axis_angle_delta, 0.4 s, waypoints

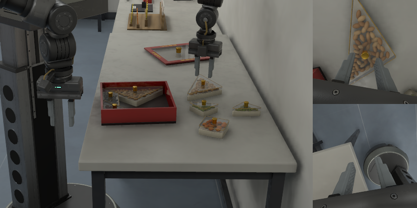R 425 -323 112, 0 0 -100, -81 -59 0, 38. L 451 329 73, -1 0 -100, 96 29 0, 38. Base. Camera 1353 -1123 691, -56 73 -40, 79 62 2

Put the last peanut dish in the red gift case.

right position: 0.0 0.0 0.0
left position: 0.0 0.0 -2.8; rotation: -0.16 -0.98 -0.15 0.1
base: 0.0 0.0 0.0
